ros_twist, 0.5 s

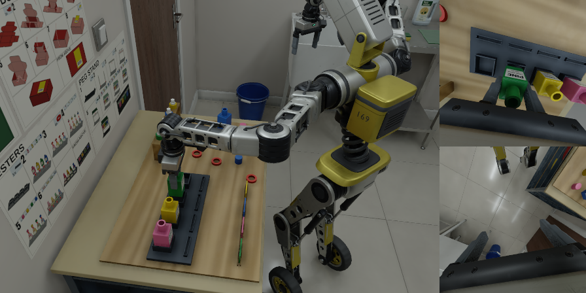R 388 -109 295, 0 0 -100, 0 100 0, 110. L 162 649 119, 0 -1 -100, -75 67 0, 44. Base. Camera -541 986 899, 62 -45 -64, -57 -82 2

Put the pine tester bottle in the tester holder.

right_twist: {linear: {x: 0.000, y: 0.000, z: 0.000}, angular: {x: 0.00, y: 0.00, z: 0.00}}
right_gripper: {position: 0.110}
left_twist: {linear: {x: -0.003, y: 0.002, z: -0.011}, angular: {x: 0.00, y: 0.00, z: 0.00}}
left_gripper: {position: 0.035}
cmd_vel: {linear: {x: 0.000, y: 0.000}, angular: {z: 0.000}}
